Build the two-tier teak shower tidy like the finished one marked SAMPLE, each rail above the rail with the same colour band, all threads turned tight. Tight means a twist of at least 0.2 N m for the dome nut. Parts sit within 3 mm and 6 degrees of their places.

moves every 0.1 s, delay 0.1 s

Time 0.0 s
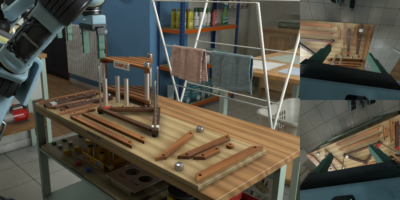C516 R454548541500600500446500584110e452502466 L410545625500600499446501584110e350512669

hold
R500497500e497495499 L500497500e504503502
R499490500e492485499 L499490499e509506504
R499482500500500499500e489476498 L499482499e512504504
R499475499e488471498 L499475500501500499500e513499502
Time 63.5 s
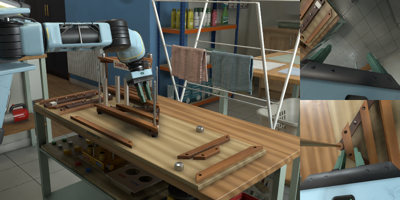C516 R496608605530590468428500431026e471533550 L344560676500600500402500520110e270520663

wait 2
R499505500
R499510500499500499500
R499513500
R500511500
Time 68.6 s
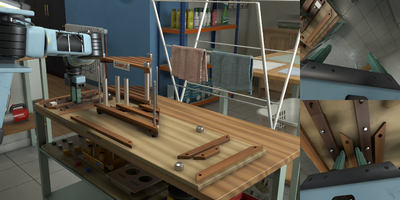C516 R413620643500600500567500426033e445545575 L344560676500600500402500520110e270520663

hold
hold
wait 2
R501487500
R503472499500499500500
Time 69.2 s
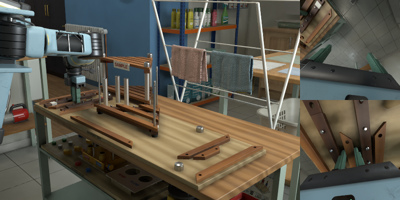C516 R413620642500600499567500426025e445545575 L344560676500600500402500520110e270520663

R508455495500495500500
R513445492500491500500
R516439491499489500500
R517437490499488500500
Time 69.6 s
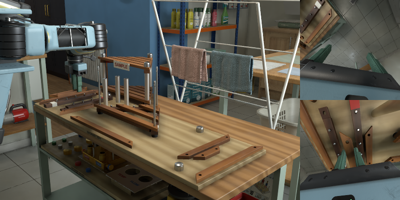C516 R416603641500600500572500431025e451535572 L344560676500600500402500520110e270520663

R519437489500487500500
R522440487499485501500
R531445482499481501500
R539454477500476500500
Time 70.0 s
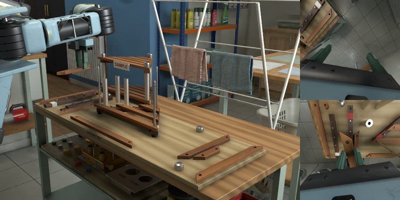C516 R425576636500600499584499446025e458521565 L344560676500600500402500520110e270520663

R548467473500472500500e525484466
R553480470499469500500
R556492468499467500500
R556502467500467500500
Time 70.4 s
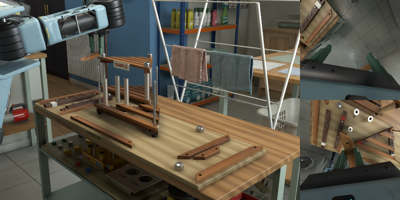C516 R445560624500600499599500485025e468514551 L344560676500600500402500520110e270520663

R554515468500468500500
R551526471500469500500
R544539475500472500500
R536550479500477499500
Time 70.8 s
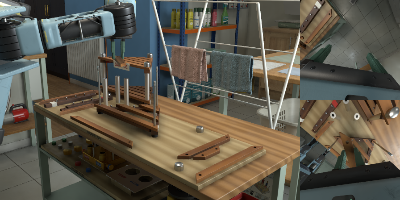C516 R469566611500600499594500533025e478520535 L344560676500600500402500520110e270520663

R528556484500481499500e506523483
R523559487500484500500e504523487
R519557490500487500500
R516554490500489500500
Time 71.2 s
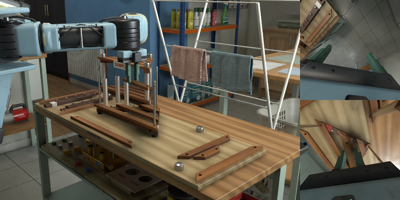C516 R482589604500600499580501560025e481530526 L344560676500600500402500520110e270520663

R510536495501493499500
R504524498
R501511500
R499503500
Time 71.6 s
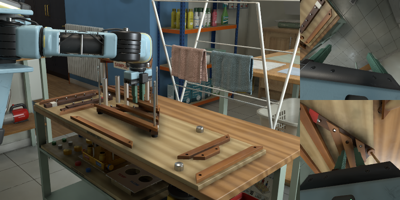C516 R487607601500600499573501568025e481539525 L345560676500600500402500520110e270520663

R499500500
hold
hold
R501505501
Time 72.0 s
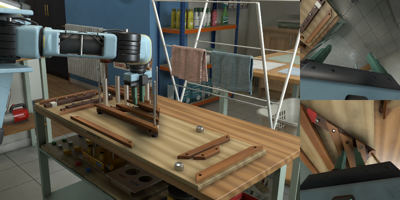C516 R487608601500600499573500568025e481539525 L344560676500600500402500520110e270520663

R501509502499499500500
R500510502
R500507501
R500504500
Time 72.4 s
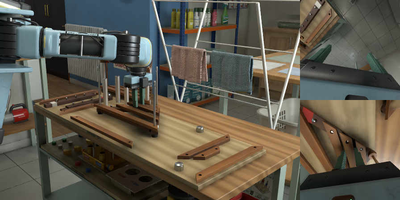C516 R487611602500600498572501569025e481541526 L344560676500600500402500520110e270520663

hold
hold
R500501500500500500510
hold
hold
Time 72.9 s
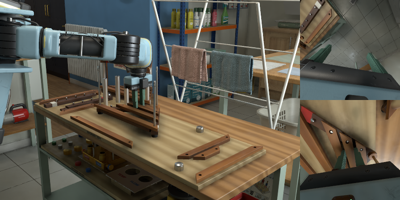C516 R487612602501600498573501569026e481541526 L344560676500600500402500520110e270520663

hold
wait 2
R500488500
R501472500
R501454501
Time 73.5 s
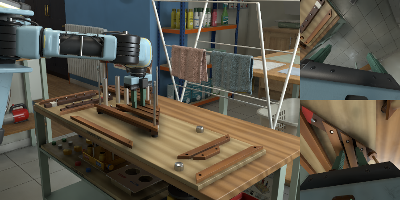C516 R487610602501600498572501569035e481540526 L344560676500600500402500520110e270520663

R500445500500500501503
R500443498500502501500
R502450495500505500500e501475495
R507468487500514500500
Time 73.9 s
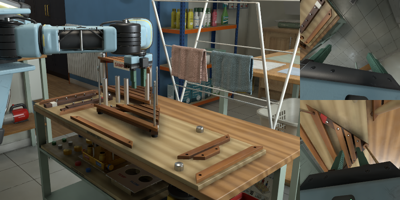C516 R487588601500600499573501568038e482531524 L344560676500600500402500520110e270520663

R511485477499525500500
R515496470499534500500
R517499467500538500500
R517501465500539500500
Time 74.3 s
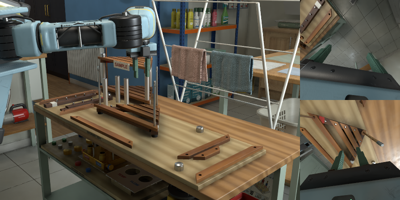C516 R492579592501600498592500539038e483526516 L344560676500600500402500520110e270520663

R517500465500539500500
R517500465500539500500
R517500465500539501500e498498469
R517500465500540501500
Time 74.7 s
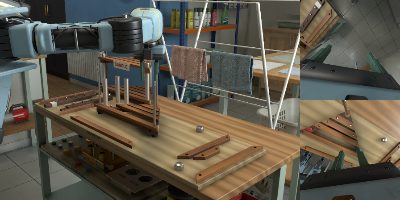C516 R500579577500600499598500480038e484527501 L344560676500600500402500520110e270520663

R518500465499540500500
R518501464499540500500
R517500465500539500500
R517500465500539500500
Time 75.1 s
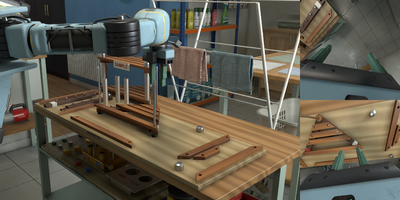C516 R507579562499600499569500428038e482527489 L344560676500600500402500520110e270520663

R517500465499540500500
R517500465499540500500
R517500465499540500500
R517500465499539500500
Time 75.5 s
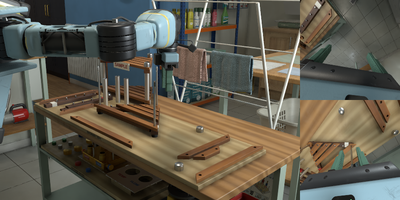C516 R515579546499600499516500401038e479528478 L344560676500600500402500520110e270520663

R517499464500539500500
R517499464500539499500
R517500465499539499500
R517500465499540500500
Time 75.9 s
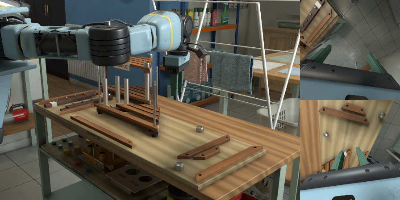C516 R523578531499600500457500410038e476529469 L344560676500600500402500520110e270520663

R518500464500540500500
R517500465500539500500
R517500465500539500500
R517500465500540500500
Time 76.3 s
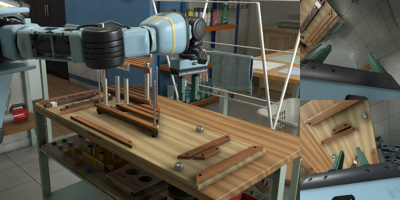C516 R530578515499600500413499450038e473530464 L344560676500600500402500520110e270520663

R517500465499539500500
R517499465499539500500
R517500465500539499500
R516500465500539499500
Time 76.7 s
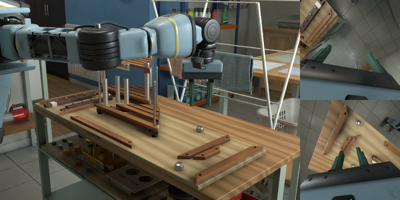C516 R538578500499600500400499509038e471530461 L344560676500600500402500520110e270520663

R516501466500539500500
R515505470499535500500
R512513477499528500500
R508529486500517500500
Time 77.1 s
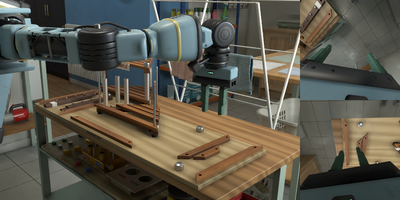C516 R545579486499600500421500561038e472530462 L344560676500600500402500520110e270520663

R503545496500506500500
R500555500e503506503
R499553501
R500543500
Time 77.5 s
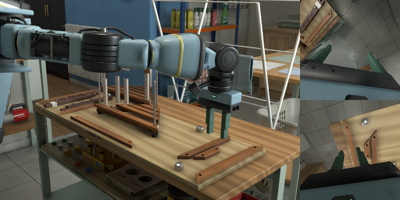C516 R547597482499600499432500573038e473532464 L344560676500600500402500520110e270520663

R500528500
R500513501
hold
hold
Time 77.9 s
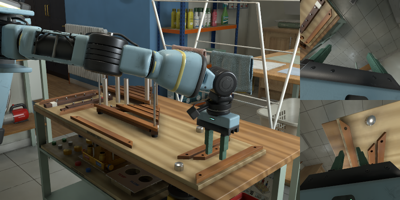C516 R547610483499600500432499573038e474535466 L345560676500600500402500520110e270520663

hold
hold
R499512500
R499524501501500500500
R500526501
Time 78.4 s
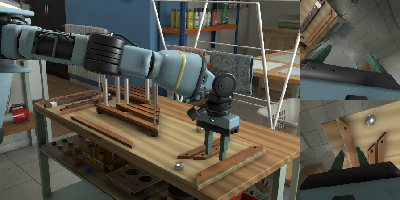C516 R547612483499600500432500573038e474536466 L344560676500600500402500520110e270520663

R500520500
R500512500
hold
hold
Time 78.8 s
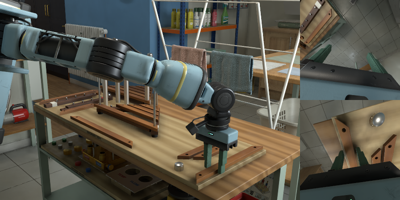C516 R546621483499600501432499573038e475539470 L345560676500600500402500520110e270520663

R500499500500500500462
hold
hold
hold
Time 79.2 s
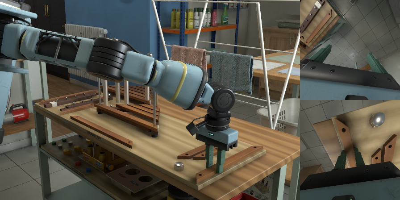C516 R546621483499600501432499573026e475539470 L344560676500600500402500520110e270520663

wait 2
R500485500
R500471501
R500467500
R499473500
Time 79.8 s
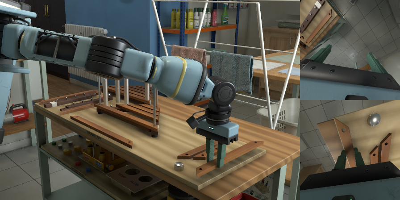C516 R547615483499600501432499573025e474536467 L345560676500600500402500520110e270520663

R500484501
hold
hold
R500500500
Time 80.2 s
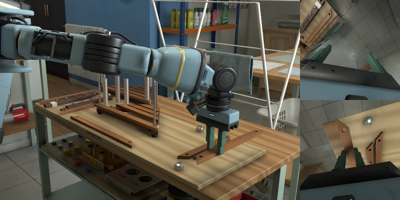C516 R547607483499600501432499573025e473534465 L344560676500600500402500520110e270520663

R500497500
R500486500
R500473500500500499500
R500456499
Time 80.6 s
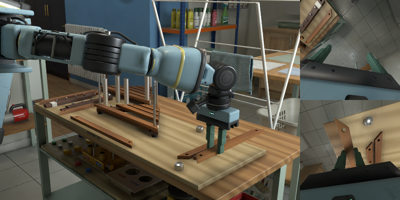C516 R547605483499600500432499573025e473534464 L345560676500600500402500520110e270520663

R500443498
R500436498
R500435499499500500500
R499435500
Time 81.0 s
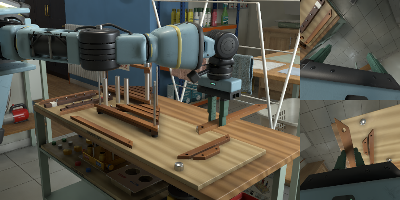C516 R547581482500600500432500573025e472530462 L344560676500600500402500520110e270520663

R498437502500498501500e506484512
R494439509500490501500e507482513
R488446518499480500500e505484511
R483465526499471500500e501491502
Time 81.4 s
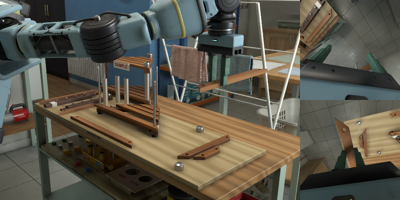C516 R546553483500600500427500569025e474523466 L345560676500600500402500520110e270520663

R480483531500464500500e497494495 Le500498500
R478497532500461501500e496498493 Le500500501
R477501534500461501500e497501496
R478501534500461501500e499502499
